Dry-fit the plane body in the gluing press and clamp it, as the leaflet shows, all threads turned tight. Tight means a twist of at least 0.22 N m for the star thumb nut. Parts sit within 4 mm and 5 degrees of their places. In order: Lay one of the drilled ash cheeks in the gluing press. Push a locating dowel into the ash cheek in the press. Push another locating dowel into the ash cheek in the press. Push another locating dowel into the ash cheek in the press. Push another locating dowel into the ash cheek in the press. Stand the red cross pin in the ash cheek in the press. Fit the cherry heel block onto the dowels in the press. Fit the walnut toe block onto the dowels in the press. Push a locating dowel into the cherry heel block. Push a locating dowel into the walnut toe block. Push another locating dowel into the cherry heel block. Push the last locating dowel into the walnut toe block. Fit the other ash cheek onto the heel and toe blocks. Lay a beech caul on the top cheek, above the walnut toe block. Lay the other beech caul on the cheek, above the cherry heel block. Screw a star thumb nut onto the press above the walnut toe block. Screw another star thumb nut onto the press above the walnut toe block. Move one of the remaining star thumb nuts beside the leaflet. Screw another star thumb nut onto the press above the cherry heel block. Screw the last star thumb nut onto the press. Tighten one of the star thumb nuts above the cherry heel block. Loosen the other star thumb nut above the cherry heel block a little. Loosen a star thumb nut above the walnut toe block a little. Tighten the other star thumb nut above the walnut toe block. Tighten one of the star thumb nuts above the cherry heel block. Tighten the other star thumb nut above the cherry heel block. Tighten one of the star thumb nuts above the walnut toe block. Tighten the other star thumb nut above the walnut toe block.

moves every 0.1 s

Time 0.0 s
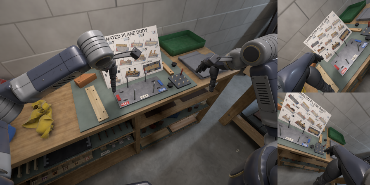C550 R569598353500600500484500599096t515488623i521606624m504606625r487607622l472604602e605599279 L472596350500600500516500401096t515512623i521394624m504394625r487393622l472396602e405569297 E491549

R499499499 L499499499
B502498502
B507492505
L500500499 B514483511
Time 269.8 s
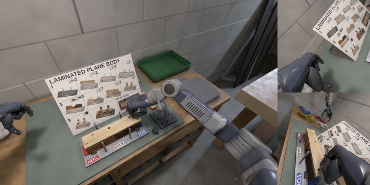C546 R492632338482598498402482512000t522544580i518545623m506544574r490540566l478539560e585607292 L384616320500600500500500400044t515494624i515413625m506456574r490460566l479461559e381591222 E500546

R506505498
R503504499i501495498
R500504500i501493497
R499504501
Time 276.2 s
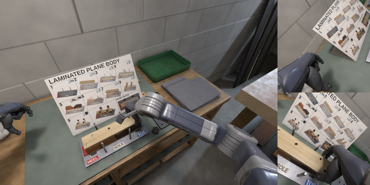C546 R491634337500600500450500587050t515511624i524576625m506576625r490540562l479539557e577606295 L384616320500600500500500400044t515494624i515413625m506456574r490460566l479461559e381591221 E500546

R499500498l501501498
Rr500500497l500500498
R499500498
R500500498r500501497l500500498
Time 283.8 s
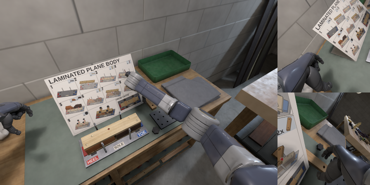C546 R515647376500600499585501553050t515514624i524579625m507579625r490540566l479539559e550598307 L384616320500600500500500400044t515494624i515413625m506456574r490460566l479461559e381591221 E500546

R504505504501506500500
hold
hold
hold
R502506498t500505500i500495500m500495500
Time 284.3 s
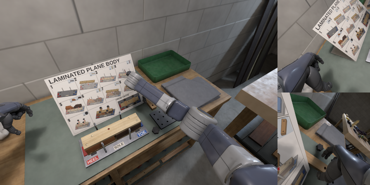C546 R515647377500600500586500550050t515514624i524579625m507579625r490540566l479539559e548597307 L384616320500600500500500400044t515494624i515413625m506456574r490460566l479461559e381591221 E500546

R502513498
R501514498t500505500i500495500m500495500
R500510499t500504500i500496500m500495500
R501506499t500504500i500496500m500496500
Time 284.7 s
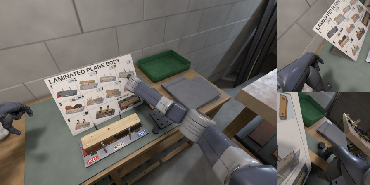C546 R515653377500600500586500551038t515520624i524573625m507573625r490540566l479539559e547599306 L384616320500600500500500400044t515494624i515413625m506456574r490460566l479461559e381591221 E500546

Rt500504500i500496500m500495500
Rt500504500i500496500m500496500
Rt500504500i500496500m500495500
Rt500499500i500496500m500498500
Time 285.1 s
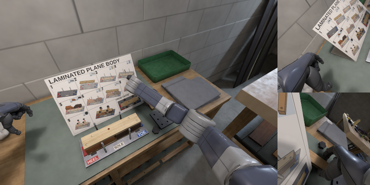C546 R516653377500600500586500551030t515523625i524568625m507568625r490540566l479539559e547600306 L384616320500600500500500400044t515494624i515413625m506456574r490460566l479461559e381591221 E500546

Rt500505499i500498500r500500499
R501497499t501517495i499494498m499494497r500500497l500500498
R501495499t502528492i499490497m499489496
R501491499t503528491i498487496m499487495r500500497l500500497
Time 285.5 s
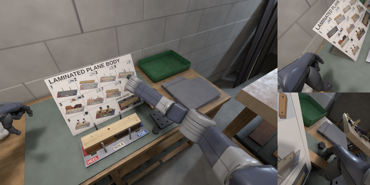C546 R515652377500600500586500551027t515526624i524568625m506568625r490540564l479539557e547599306 L384616320500600500500500400044t515494624i515413625m506456574r490460566l479461559e381591221 E500546

R501489499t503527491i498486496m500486495r500500497
R501492499r500500497l501501498
Rr500500497l501501498
Rr500500497l500501498
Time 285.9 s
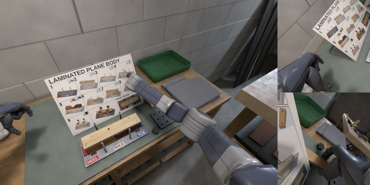C546 R515650377500600500586500551026t515526624i523567625m507567625r490540560l479540555e548599306 L384616320500600500500500400044t515494624i515413625m506456574r490460566l479461559e381591221 E500546

hold
R501497499r500501497l500500498
R501489498
R501479498l500501498
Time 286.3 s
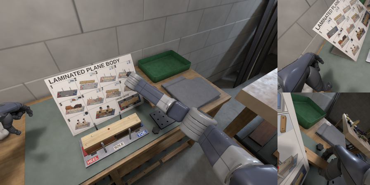C546 R515648376500600500586500551026t515526624i523567625m507567625r490541557l479541552e548598307 L384616320500600500500500400044t515494624i515413625m506456574r490460566l479461559e381591221 E500546

R501466499
R501456499r499501499e503482509
R501452498e503479510
R500453496
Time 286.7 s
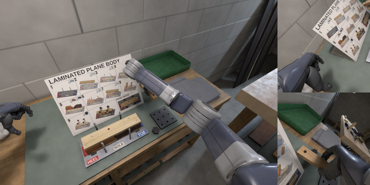C546 R515628376500600500586500551026t515526624i523567625m507567625r490542556l478542551e550592310 L384616320500600500500500400044t515494624i515413625m506456574r490460566l479461559e381591221 E500546

R497460492r500502499
R494469487
R489478481501500500500e501489504
R485485476e510472509
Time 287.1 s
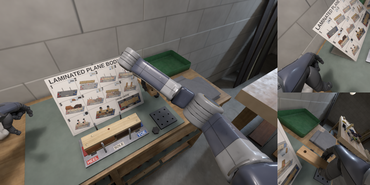C546 R511616370500600501586500551026t515526624i523567625m507567625r490543556l478542551e550587312 L384616320500600500500500400044t515494624i515413625m506456574r490460566l479461559e381591221 E500546

R482494468e512459512
R480502461e506458510
R477506456e498466506
R475506454e488472504
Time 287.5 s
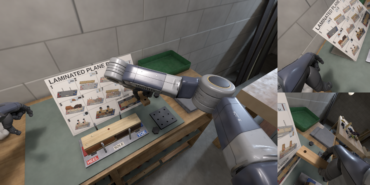C546 R501617353500600502586499551026t515526624i523567625m507567625r490543556l478542551e553571316 L384616320500600500500500400044t515494624i515413625m506456574r490460566l479461559e381591221 E500546

R474507454500501501500e483479502
R474507455e479481501
R475506458e476481499 Le500501501
R478505461e475480498 Le501499500
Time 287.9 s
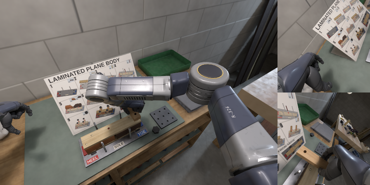C546 R490619335500600502587499550026t515526624i523567625m507567625r490543556l478542551e545562316 L384615320500600500500500400044t515494624i515413625m506456574r490460566l479461559e381592221 E500546

R482504468e479482497
R488505476e483489497
R493506486e487491497
R497509493e492496498
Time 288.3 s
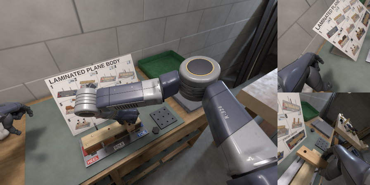C546 R485623327500600502587499550026t515526624i523567625m507567625r490543556l478542551e537555315 L384616320500600500500500400044t515494624i515413625m506456574r490460566l479461559e381591221 E500546

hold
R501501499
hold
hold
hold
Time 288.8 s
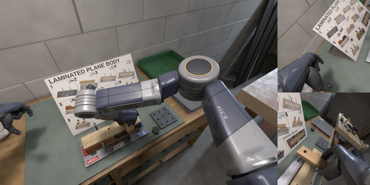C546 R485624326499600502587500550026t515526624i523567625m507567625r490543556l478542551e536555315 L384616320500600500500500400044t515494624i515413625m506456574r490460566l479461559e381591221 E500546

R502501498501500501500e501497500
R502503498502499501500e501496500
R502504499e497495499
R502505499e498495499
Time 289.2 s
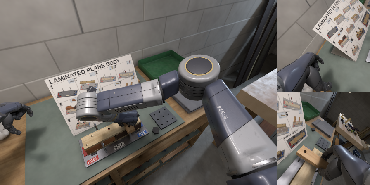C546 R485625326499600503586499551026t515526624i523567625m507567625r490543556l478542551e536554315 L384616320500600500500500400044t515494624i515413625m506456574r490460566l479461559e381592221 E500546

R501505499e498495499
R501504499e497495499
R500504499e495494498
R501505499e495494498
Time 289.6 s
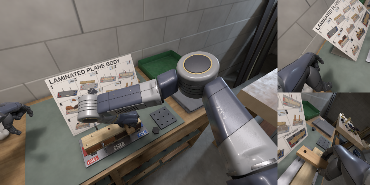C546 R485628326499600503586499551026t515526624i523567625m507567625r490543556l478542551e535552314 L384616320500600500500500400044t515494624i515413625m506456574r490460566l479461559e381592221 E500546

R501505499e497498499
R501504499e498503500
R501504499
R501504499
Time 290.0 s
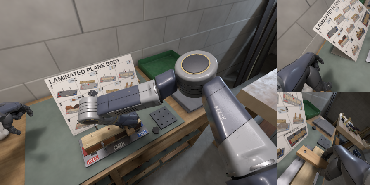C546 R485630326499600503586500551026t515526624i523567625m507567625r490543556l478542551e534552314 L384616320500600500500500400044t515494624i515413625m506456574r490460566l479461559e381591221 E500546

R501505499
R501505499
R501504499
R501504499
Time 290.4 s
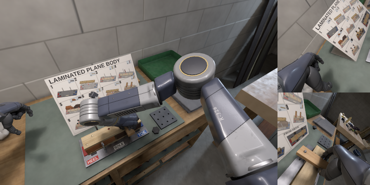C546 R485632326499600503586500551026t515526624i523567625m507567625r490543556l478542551e534553314 L384616320500600500500500400044t515494624i515413625m506456574r490460566l479461559e381591221 E500546

hold
R502501498
hold
hold
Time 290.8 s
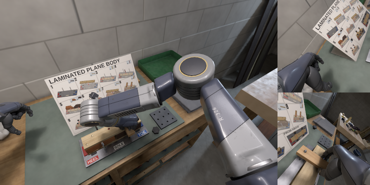C546 R485633326499600503586499551026t516526624i523567625m507567625r490543556l478542551e534554315 L384616320500600500500500400044t515494624i515413625m506456574r490460566l479461559e381591221 E500546

R501499499
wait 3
R501500499t502523493i499488497m499488496
Rt500510498i500495499m499495499
Rt500499500i500501500m500501500
Rt500498500i499502500m500502500
Rt500498500i499503500m501503500
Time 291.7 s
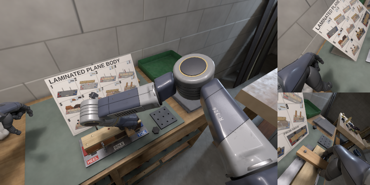C546 R485633326499600503586499551030t515524624i524569625m507568625r490543556l478542551e534554315 L384616320500600500500500400044t515494624i515413625m506456574r490460566l479461559e381591221 E500546

Rt500497500i500504500m500504500
Rt500494500i500505500m500505500r500498504l501498502
Rt500495500l501498503
Rt500497500i500502500r500498507l501498504
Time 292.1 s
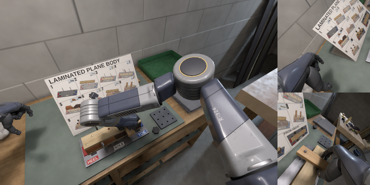C546 R485633326499600503586500551041t515519624i523574625m507574625r490542559l479540553e534554314 L384616320500600500500500400044t515494624i515413625m506456574r490460566l479461559e381591221 E500546

Rm499501500r500500504l500499505
Rr500500504
Rl500500503e502506501
Rr500500502e504514502
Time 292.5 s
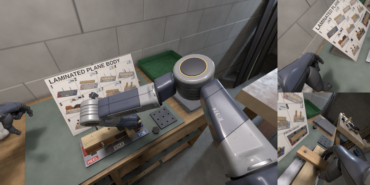C546 R485633326499600503586500551042t515518624i523575625m506575625r490541564l478539558e534555315 L384616320500600500500500400044t515494624i515413625m506456574r490460566l479461559e381591221 E500546

Re505517502
R502494499r500499501
R501485499r500499501
R505482499500498500500
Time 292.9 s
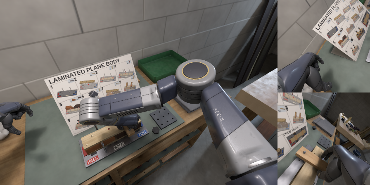C546 R485631326499600503586500551042t515518624i523575625m506575625r490541565l478539559e536558315 L384616320500600500500500400044t515494624i515413625m506456574r490460566l479461559e381591221 E500546

R512484501500494500500
R523486505500489500500
R533488509500484500500
R541488511500480500500
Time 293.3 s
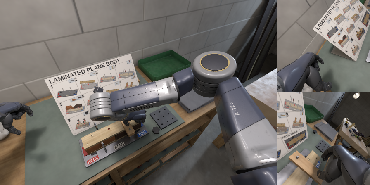C546 R492624328498600503579500561042t515518624i523575625m506575625r490540566l478539559e548552316 L384616320500600500500500400044t515494624i515413625m506456574r490460566l479461559e381591221 E500546

R547487512499477499500e560477493
R549486512499475499500e566474485
R550486512500474499500e569475476
R550486512500474499500l500500501e570479467
